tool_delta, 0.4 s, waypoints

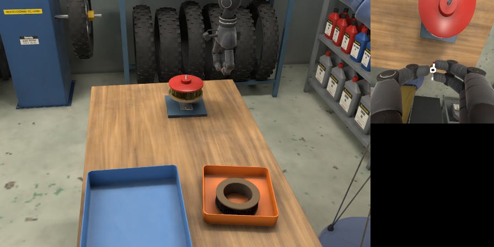R 158 645 1295, 0 100 -1, -22 1 98, 5, tips 0 -16 158, 15 12 160, -15 12 160. Camera 805, 1 56 83, 100 -3 0

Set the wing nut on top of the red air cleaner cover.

R590516492499499487495t500503499i500497498m500499499
